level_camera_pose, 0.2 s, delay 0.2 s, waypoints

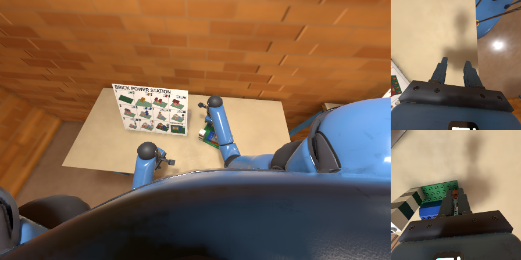R 98 756 410, 0 100 0, 48 0 88, 14. L -190 729 151, 0 100 0, -48 0 -88, 40. Base. Camera 1535, 0 90 43, 100 0 0
R525689353500600500548500588014 L452682288500600500452500412040 B500500500

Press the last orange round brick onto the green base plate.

R524691353500600500547500588000
